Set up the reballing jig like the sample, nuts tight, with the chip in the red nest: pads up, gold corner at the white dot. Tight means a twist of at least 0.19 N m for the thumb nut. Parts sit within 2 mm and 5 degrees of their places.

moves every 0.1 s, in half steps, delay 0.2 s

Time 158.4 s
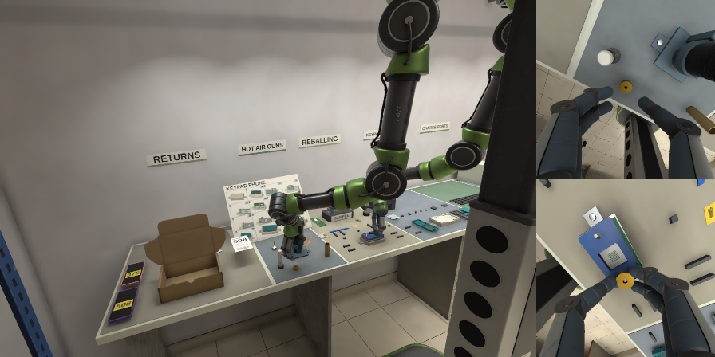C516 R620643506500600500529500596016t500480645i512513646m488514646e678551464 L517637460500600500571500570035t500526646i512475647m488475647e580552417

R502498498500634502500t500506498i500496498
R502498498500628502500t500505498
R502498498500622502500t500506498i500495498m500493497
R502498498502612502500
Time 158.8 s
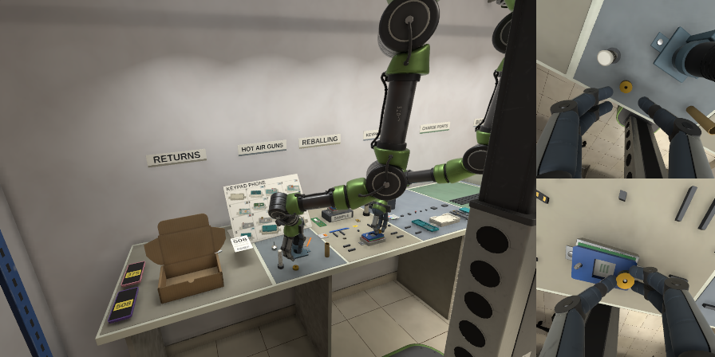C516 R620643506501600500587499550016t500480645i512513646m488514646e687552454 L517637460500600500571500570035t500526646i512475647m488475647e580552417

R500498498502600502500i500496499m500494498
R500496498502572502500t500503499i500498499m500498499
Rt500499500i500501500m500501500
R500496500500516502500t500498500i500502500m500502500
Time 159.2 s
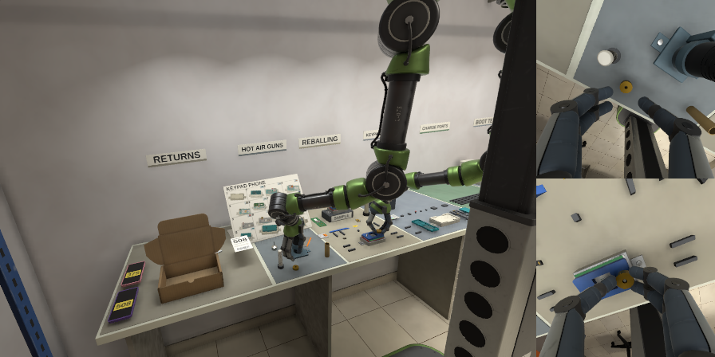C516 R620643506501600500599499489016t500480645i512513646m488513646e692552447 L517637460500600500571500570035t500526646i512475647m488475647e580552417

R500498500t500497500i500503500m500503500
Rt500496500i500504500m500504500
Rt500497500
Rt500501500
